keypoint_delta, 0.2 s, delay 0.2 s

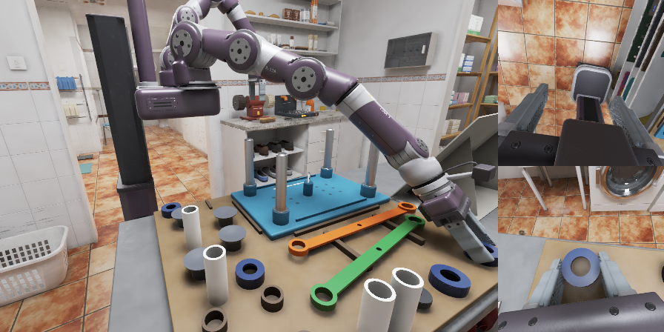R 445 307 375, 47 72 -51, -73 0 -68, 51. L 38 55 1195, 0 100 0, 43 0 -90, 94. Base. Camera 1192, -1 32 95, 100 2 0

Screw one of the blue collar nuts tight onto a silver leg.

R500494501492501493506501506 L500500500500500500500500500
